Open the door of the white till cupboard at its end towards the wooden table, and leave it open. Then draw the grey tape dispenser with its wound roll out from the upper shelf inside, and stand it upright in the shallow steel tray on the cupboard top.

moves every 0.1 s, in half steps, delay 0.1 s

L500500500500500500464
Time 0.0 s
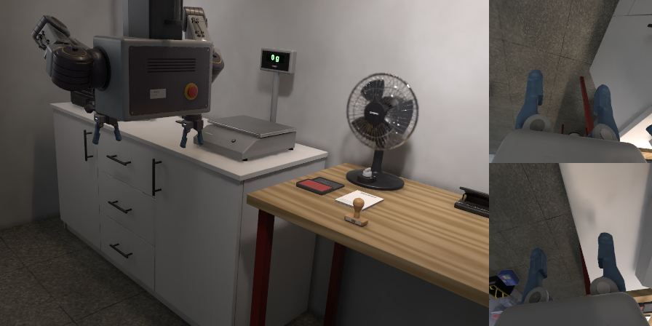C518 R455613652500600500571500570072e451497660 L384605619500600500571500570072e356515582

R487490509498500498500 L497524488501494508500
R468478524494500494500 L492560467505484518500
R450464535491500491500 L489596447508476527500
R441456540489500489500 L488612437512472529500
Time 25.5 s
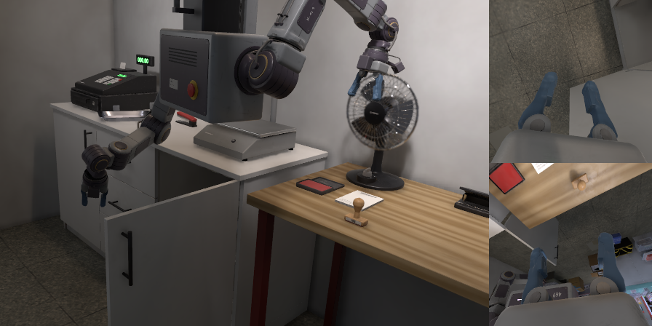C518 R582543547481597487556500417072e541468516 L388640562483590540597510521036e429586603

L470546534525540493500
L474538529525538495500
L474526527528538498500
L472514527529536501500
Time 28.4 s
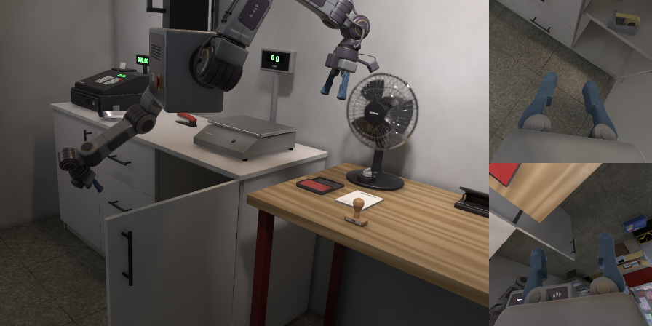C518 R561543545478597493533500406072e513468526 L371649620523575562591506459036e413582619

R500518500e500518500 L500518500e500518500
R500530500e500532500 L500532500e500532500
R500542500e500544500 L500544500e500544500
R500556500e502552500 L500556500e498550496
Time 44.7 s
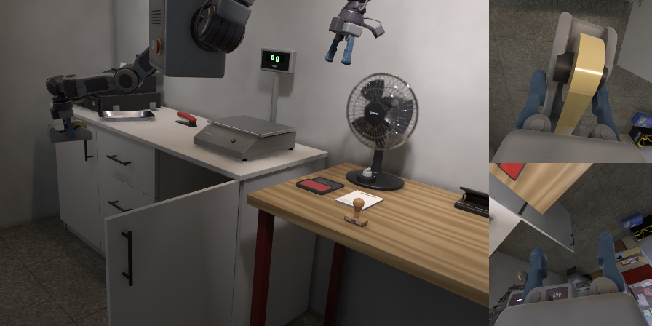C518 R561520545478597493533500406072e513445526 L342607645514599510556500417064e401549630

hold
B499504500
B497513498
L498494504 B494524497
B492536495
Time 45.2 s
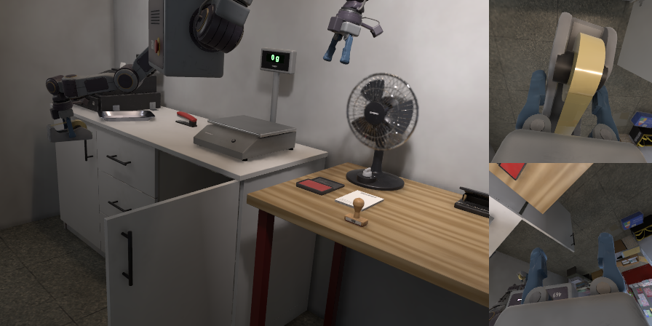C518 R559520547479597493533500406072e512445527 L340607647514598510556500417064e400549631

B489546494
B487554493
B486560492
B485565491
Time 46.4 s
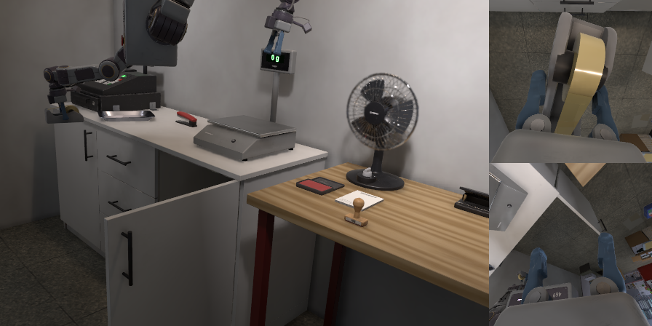C518 R520520603478597494527500404072e472445585 L308607718515599509551501414064e368549696

B495522497
B498510499
B501507498
B507512496
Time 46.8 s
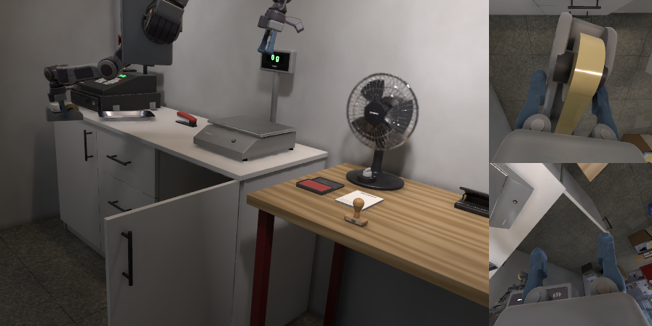C518 R516520609478597494526500404072e467445594 L305607726515599509550501413064e363549706

B513524491
B518536487
B523546484
B527553482
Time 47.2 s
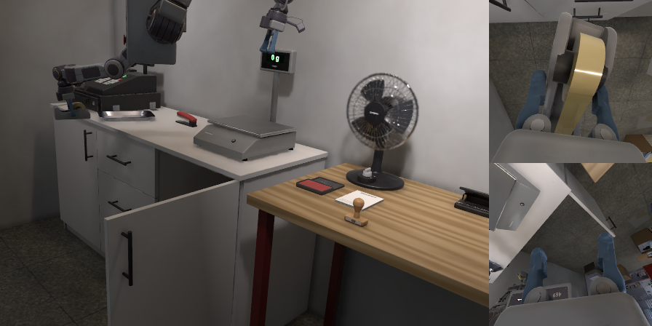C518 R518520618478597495524500403072e468445602 L310607740515599509548500412064e367549716

B530557480
B531560479
B532560479
B531558480
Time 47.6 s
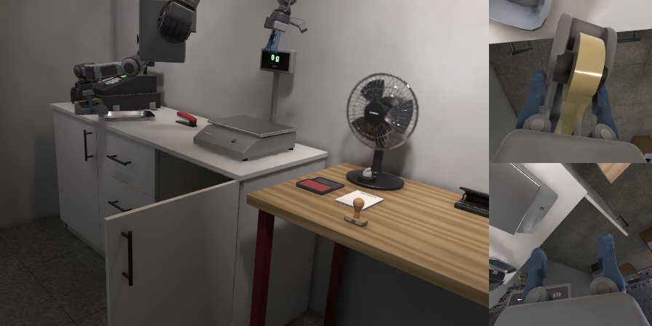C518 R523520638478597496518500402072e472445624 L322607772515599508542500409064e377549744

B528553481
B525547483
B520539486
B515530490
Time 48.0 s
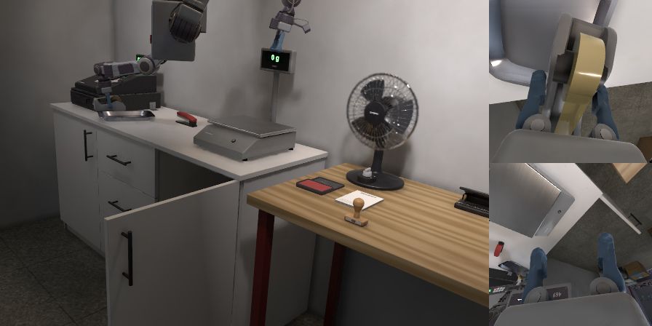C518 R528520656477597497513500401072e477445645 L335607800516599507538501407064e389549770

B509518494
B504507498
hold
hold
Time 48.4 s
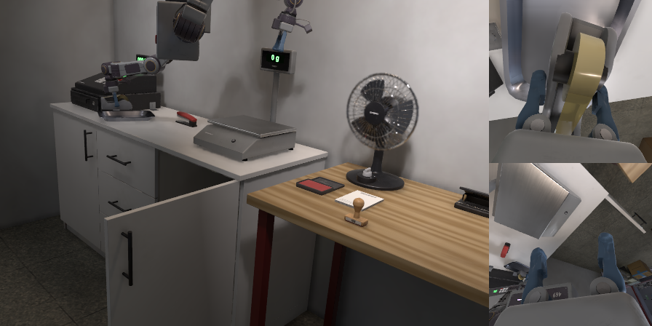C518 R530520661477597497511500401072e479445654 L339607808516599507536500407064e394549780

hold
hold
hold
L503496504
L519502519
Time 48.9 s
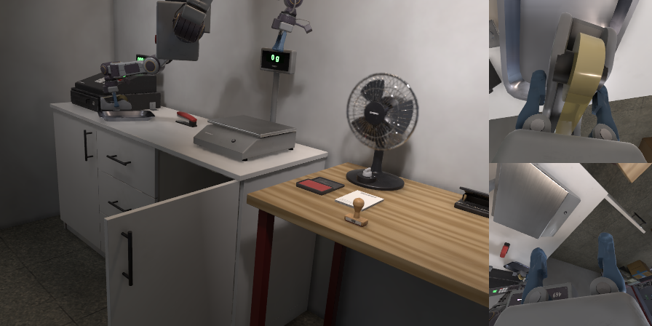C518 R530520661477597498511500401072e479445653 L339607808516599507536500407064e394549780

L539510536500498500500
L551522548
L551532546500496498500
L536538534
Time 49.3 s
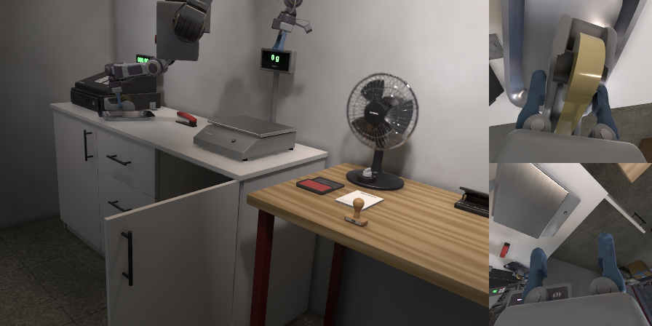C518 R530520661477597498511500401072e479445654 L344608813516599507537500407064e398552782

L522540521
L510526510
hold
hold
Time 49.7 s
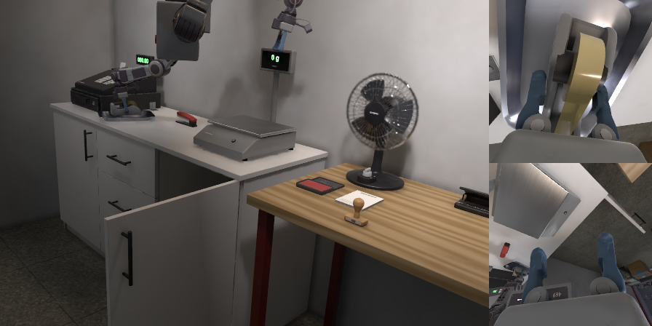C518 R530520661477597498511500401072e479445654 L349616817517598507538500408064e400553783

hold
L498498500
L498502500
L498506500
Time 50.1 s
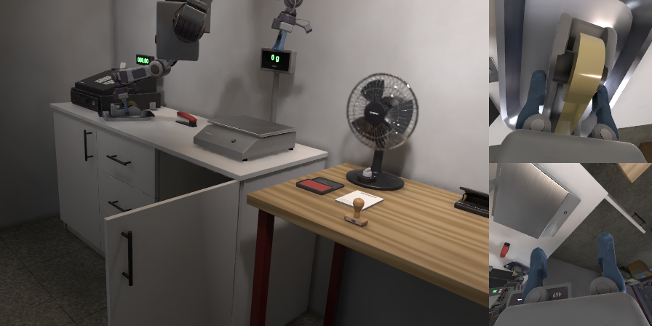C518 R530520661477597498511500401072e479445654 L349616817516598507538500408064e400553783

L498508500
L498510500
L498510502
L498510502
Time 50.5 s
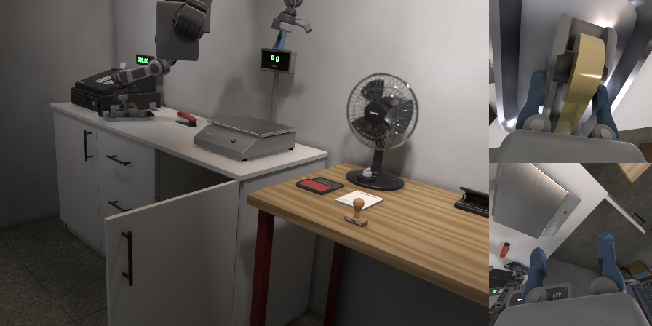C518 R530520661477597498511500401072e479445654 L349618817517598507538500408064e399552783

L498510502500500502500
L498510500
L498510498
L498496500
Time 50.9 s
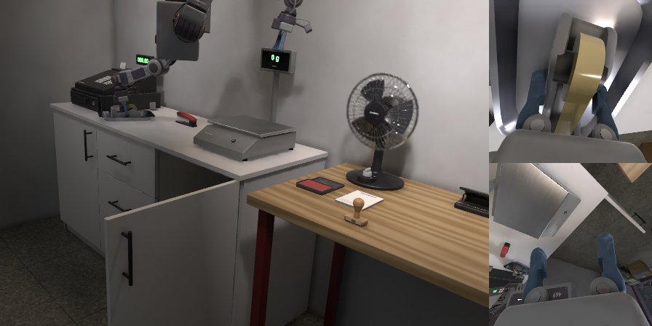C518 R530520662477597498511500401072e479445654 L349620818516598506538500408064e398552783

hold
hold
hold
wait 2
L498500498500500500510
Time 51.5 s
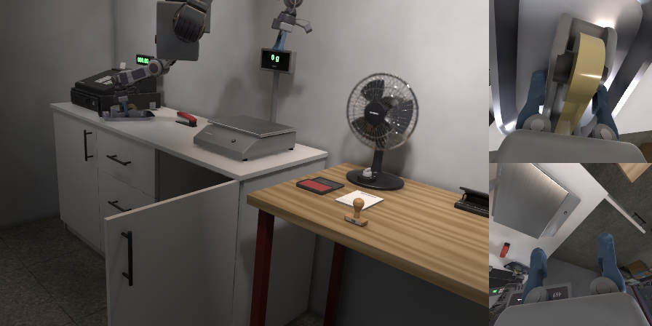C518 R530520661477597498511500401072e479445654 L349620817516599507538500408064e399552783

hold
hold
hold
hold
hold
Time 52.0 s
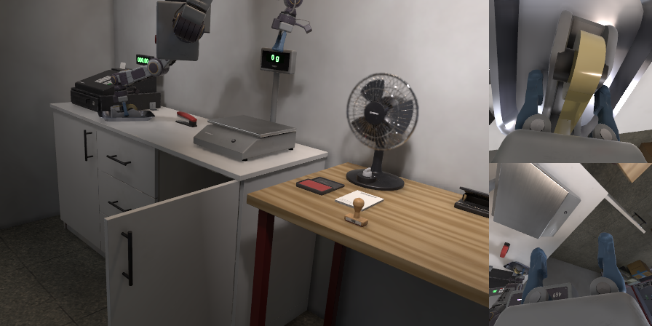C518 R530520662477597498511500401072e479445654 L349620817516599507538500408072e398552783

L500496500
L496478499
L491454497499500504500
L487424494494500513500
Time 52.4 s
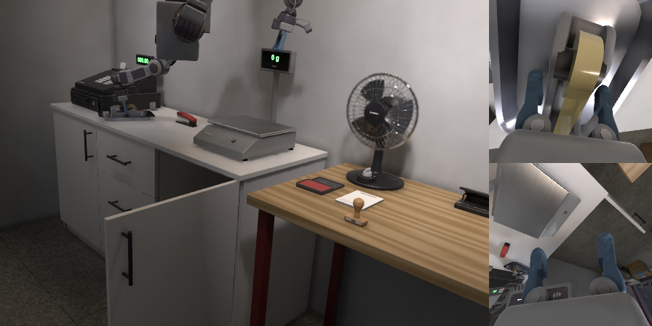C518 R530520662477597498511500401072e479445654 L348617817515599507538500408072e399552783

L482404489490500524500
L472400468485500533500
L460406444484500537500
L449418415482500538500
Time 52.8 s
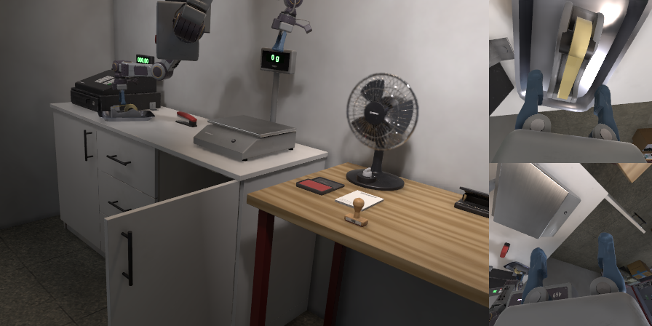C518 R530520662477597498511500401072e479445654 L345603814501600501538501408072e403556781

L442424398484500535500
L438432389485500533500
L441438390487500529500
L456456420489500520500
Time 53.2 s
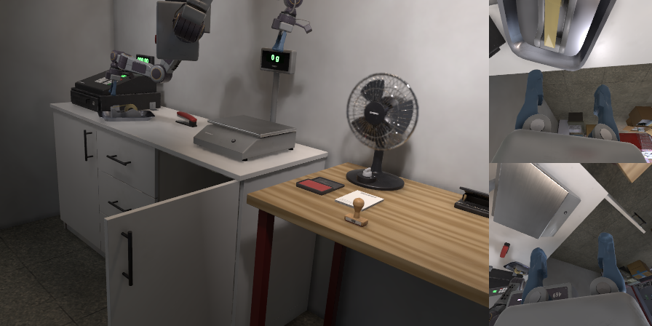C518 R530520662477597498511500401072e479445654 L336590798481598493538501408072e404559772

L476476455
hold
hold
hold
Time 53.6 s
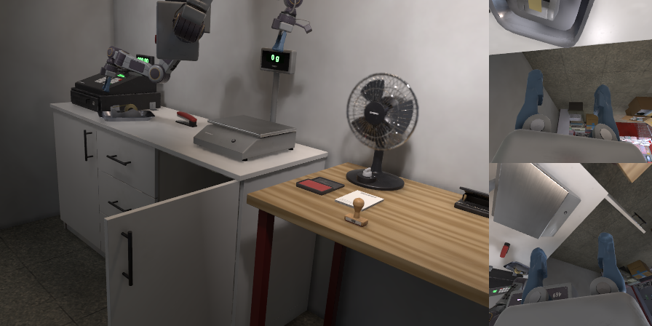C518 R530520662477597498511500401072e479445654 L332586790475596489538500408072e402559767

hold
hold
hold
hold
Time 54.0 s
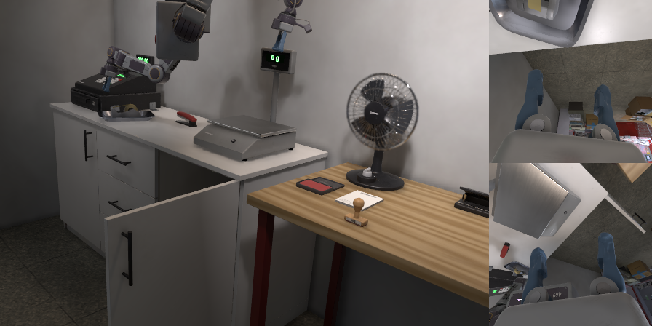C518 R530520662477597498511500401072e479445654 L332586790475596489538500408072e402559767

hold
hold
hold
hold
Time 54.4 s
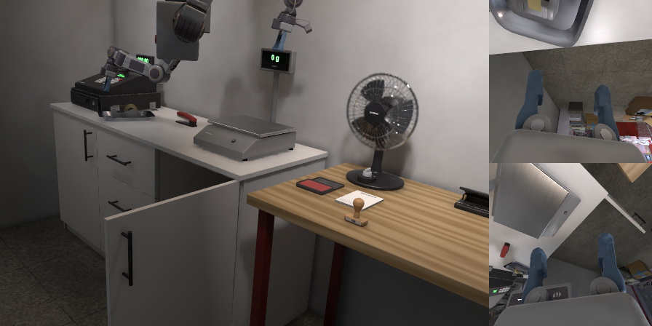C518 R530520662477597498511500401072e479445654 L332586790475596489538500408072e402559767

done
